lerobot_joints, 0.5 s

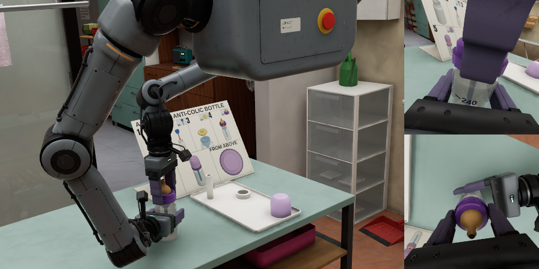R joints 62 -5 -101 74 -74 -25 139, 354 86 132, 0 0 -100, -49 87 0, 64. L joints 29 30 -119 64 59 18 -119, 365 71 68, 57 -81 -14, -82 -58 0, 65. Torso joints 656. Base. Camera -696 661 654, 79 -54 -28, -58 -81 -6
{"right_j1.pos": 61.7, "right_j2.pos": -4.8, "right_j3.pos": -100.6, "right_j4.pos": 74.0, "right_j5.pos": -74.2, "right_j6.pos": -25.1, "right_j7.pos": 138.8, "right_grip.pos": 68, "left_j1.pos": 29.0, "left_j2.pos": 29.9, "left_j3.pos": -119.3, "left_j4.pos": 63.8, "left_j5.pos": 59.1, "left_j6.pos": 17.8, "left_j7.pos": -118.8, "left_grip.pos": 69, "t1.pos": 656.3, "forward.pos": 0.0, "left.pos": 0.0, "turn_left.pos": 0.0}

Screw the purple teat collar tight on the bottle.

{"right_j1.pos": 61.6, "right_j2.pos": -4.8, "right_j3.pos": -100.7, "right_j4.pos": 73.9, "right_j5.pos": -74.0, "right_j6.pos": -24.8, "right_j7.pos": 137.8, "right_grip.pos": 81, "left_j1.pos": 29.0, "left_j2.pos": 29.8, "left_j3.pos": -119.3, "left_j4.pos": 63.9, "left_j5.pos": 59.1, "left_j6.pos": 17.7, "left_j7.pos": -118.8, "left_grip.pos": 59, "t1.pos": 656.3, "forward.pos": 0.0, "left.pos": 0.0, "turn_left.pos": 0.0}
